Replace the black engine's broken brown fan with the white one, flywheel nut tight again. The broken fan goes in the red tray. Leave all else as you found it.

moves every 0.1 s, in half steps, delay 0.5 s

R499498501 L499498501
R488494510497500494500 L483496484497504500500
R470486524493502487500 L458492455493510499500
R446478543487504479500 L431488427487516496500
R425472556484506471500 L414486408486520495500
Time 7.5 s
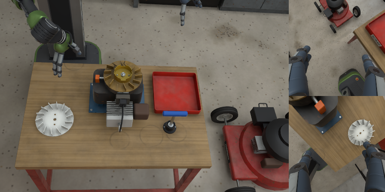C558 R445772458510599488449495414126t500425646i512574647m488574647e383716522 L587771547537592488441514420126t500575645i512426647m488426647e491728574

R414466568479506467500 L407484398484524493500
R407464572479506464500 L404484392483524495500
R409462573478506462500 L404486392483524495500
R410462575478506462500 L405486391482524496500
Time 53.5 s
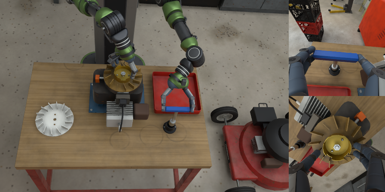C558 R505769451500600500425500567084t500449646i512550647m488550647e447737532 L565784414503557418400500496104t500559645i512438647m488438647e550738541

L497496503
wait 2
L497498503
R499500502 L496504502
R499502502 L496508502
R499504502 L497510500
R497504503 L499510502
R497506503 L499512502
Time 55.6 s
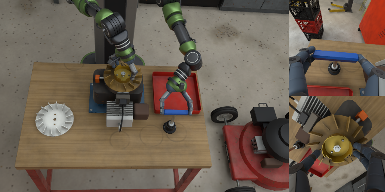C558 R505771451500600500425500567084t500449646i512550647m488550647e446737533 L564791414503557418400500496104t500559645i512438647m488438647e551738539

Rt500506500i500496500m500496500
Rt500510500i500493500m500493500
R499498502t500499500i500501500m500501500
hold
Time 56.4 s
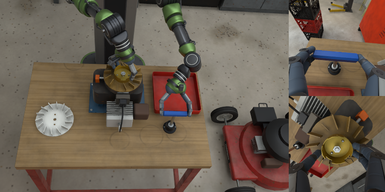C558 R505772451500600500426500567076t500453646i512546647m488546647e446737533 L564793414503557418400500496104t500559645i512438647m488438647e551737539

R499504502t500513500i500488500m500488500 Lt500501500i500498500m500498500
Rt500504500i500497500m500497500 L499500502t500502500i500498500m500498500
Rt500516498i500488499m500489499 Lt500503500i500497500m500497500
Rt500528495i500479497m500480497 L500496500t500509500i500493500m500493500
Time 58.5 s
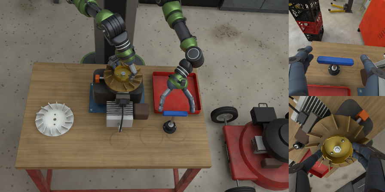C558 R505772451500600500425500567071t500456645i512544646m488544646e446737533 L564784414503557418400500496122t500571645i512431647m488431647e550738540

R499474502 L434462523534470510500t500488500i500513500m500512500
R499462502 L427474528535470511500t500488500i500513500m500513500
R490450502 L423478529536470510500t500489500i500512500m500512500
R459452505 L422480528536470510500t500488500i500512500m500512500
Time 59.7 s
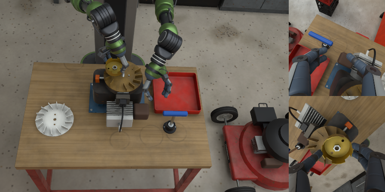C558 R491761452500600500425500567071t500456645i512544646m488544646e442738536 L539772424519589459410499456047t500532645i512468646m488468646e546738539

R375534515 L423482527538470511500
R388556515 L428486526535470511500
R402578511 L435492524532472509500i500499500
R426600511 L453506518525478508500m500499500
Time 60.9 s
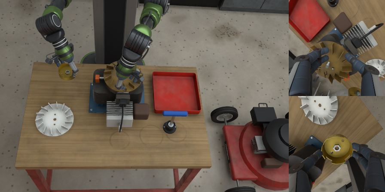C558 R443788457500600500425500567071t500456645i512544646m488544646e436738554 L511770434513598513433518428040t500529645i512472646m488472647e537733521

R500572503
R502544501
R502526501
R502514501
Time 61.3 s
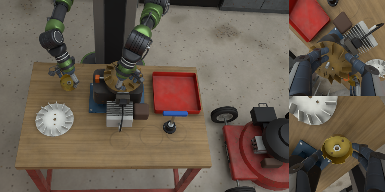C558 R442810457500600501425500567071t500456645i512544646m488544646e436739553 L511770434512598513433518428040t500529645i512472646m488472647e537733521

hold
hold
R500500503
hold
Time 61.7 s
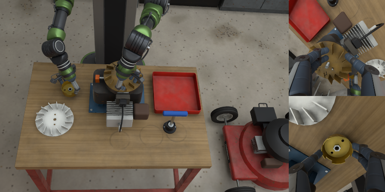C558 R442820457500600500426500567071t500456645i512544646m488544646e436739551 L511770434512598513433518428040t500529645i512472646m488472647e537733521

hold
hold
hold
L503500503
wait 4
R500502503t500516498i500486499m500486499
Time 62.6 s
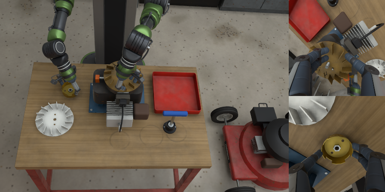C558 R443821457500600500425500567071t500456645i512544646m488544646e436739551 L511770434512598512433518428040t500529645i512472646m488472647e537733521

Rt500500501i500500501m500500501
Rt500499500i500501500m500501500
R502500501t500498500i500503500m500503500
R500496500t500497500i500503500m500503500
R500488500t500496500i500504500m500504500
R499476502m500502500
R500466503i500501500
R500470503
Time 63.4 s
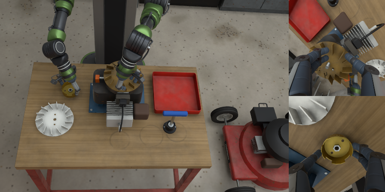C558 R443821457500600500425500567076t500453645i512546647m488546647e436739551 L511770434512598512433518428040t500529645i512472646m488472647e538733521

hold
R502492501t500500501
hold
Rt500501500
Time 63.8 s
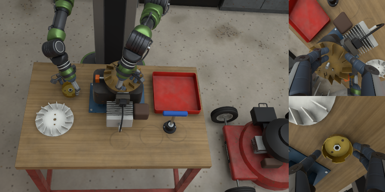C558 R442818457500600500425500567083t500450645i512550647m488549647e436739552 L511770434512598513433518428040t500529645i512472646m488472647e538733521

hold
hold
hold
R502498501
hold
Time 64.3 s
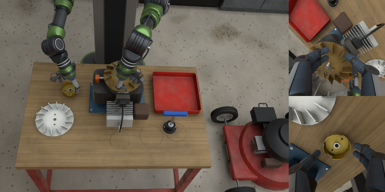C558 R442816457500600500425500567082t500450645i512550647m488549647e436739552 L511770434512598513433518428040t500529645i512472646m488472647e538733521

hold
R502486494502502501500t500509500i500492500m500492500
R504476483502506501500t500513500i500488500m500488500
R508472450505514504500t500513500i500489500m500488500
R513478417508522506500t500512500i500488500m500488500
R517484386509530508500t500505500i500488500m500489500
R520486371511532509500t500505500i500495500m500495500
R524486363511534509500t500504500i500495500m500495500
R524488363511534509500t500507499i500495499m500495499
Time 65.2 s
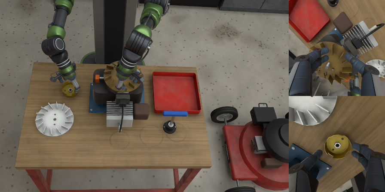C558 R443814455499600501427499568065t500459645i512541647m488541647e436739550 L511770434512598512433518428040t500529645i512472646m488472647e538733521

R521504376509534508500t500502500i500497500m500497500
R517522399509530508500t500507499i500494499m500494499
R510536435506522505500t500499500i500501500m500501500
R506536468i500501500
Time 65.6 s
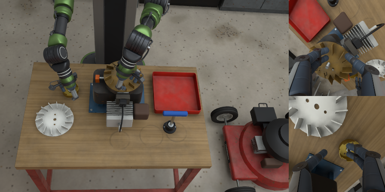C558 R445811438496600507438492578046t500468645i512531647m488531647e436737529 L511770434513598512433518428040t500529645i512472646m488472647e538733521

R502528491
R500516500
hold
hold
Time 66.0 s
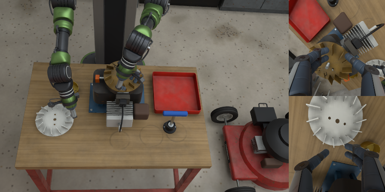C558 R449814417493599515455483588035t500474645i512526646m488526646e439728506 L511770434512598512433518428040t500529645i512472646m488472647e538733521

hold
hold
R497506503500502500500 L503506503
R493512505 L505512504500498500500
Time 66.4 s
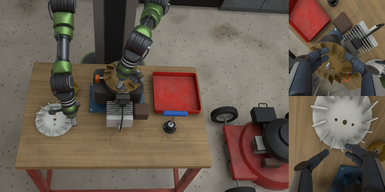C558 R449818415493599516457483589040t500471645i512528646m488528646e439726502 L511770434512598512433518428040t500529645i512472646m488472647e538733521

R493520505 L503520505
R495522503 L502522504
R497522503 L500522503
R499520502 L502520501
R500514503 L502514501
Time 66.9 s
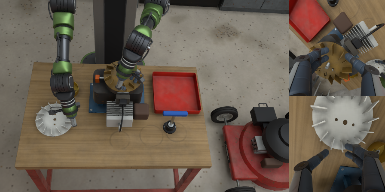C558 R449818415493599515458483589040t500471645i512528646m488528646e439726502 L511771434512598513433518428040t500529645i512472646m488472647e538733522

hold
hold
Rt500499501
Lm500498500
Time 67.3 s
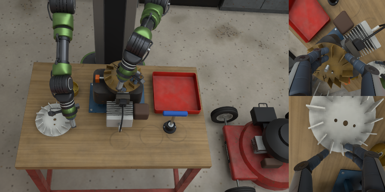C558 R448823416493599516458483589040t500471645i512528646m488528646e439725500 L511775434512598513434518427039t500529645i512472646m488472647e538733522

hold
R500502503502500501500t500507501i500492500m500492500 Lt500492500i500508500m500508500
Rt500511500i500488500m500489500 Lt500489500i500512500m500511500
Rt500506500i500495500m500499500 Lt500492500i500508500m500507500
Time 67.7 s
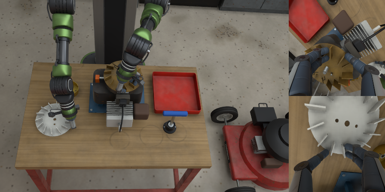C558 R448823416493599515458483589039t500472645i512528646m488528646e439724499 L511776434512598513434518427039t500529645i512472646m488473646e538733522

Rt500507497i500494498m500493498 Lt500492497i500506498m500505498
Rt500517492i500486494m500485494 Lt500481491i500514494m500512494
Rt500524488i500479492m500478492 Lt500473487i500520491m500519492
hold
Rt500525489i500478492m500477492 Lt500474489i500522492m500520493
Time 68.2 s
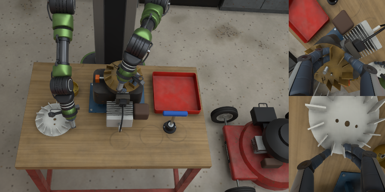C558 R448823415493599515458483589031t500477646i512524648m488526647e439724499 L511776434512598512434517427031t500525646i512476648m488478647e538733522

Rt500522491i500480493m500479493
Rt500516494i500485495m500483495
hold
hold
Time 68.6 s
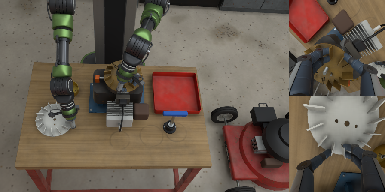C558 R448824415493598516458483589028t500479644i512523646m488525646e439724499 L511776434512598513434518427028t500523644i512477646m488478646e538734523

R502482504 L502486504
R500462506500498500500 L502472504
R501426508500490500500 L503460503
R500396513500484500500 L503452503
R501372517499478502500 L503442503
R502360520499474502500t500520493i500483494m500481494 L508432499
R509356523499470502500t500522491i500481493m500479493 L529430503502500501500
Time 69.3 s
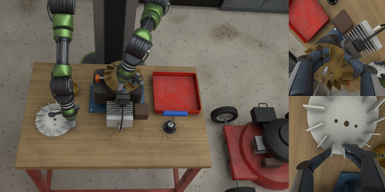C558 R448822416493598516458483589029t500478644i512523646m488525646e439725500 L511775434512598513434518427028t500523644i512477646m488478646e538734523

R515358528500468500500t500525489i500478492m500477492 L556434508
R533368541500462500500 L591464514
R549380554500456500500 L615498518502500501500
R564400564500452503500 L633528523503500503500
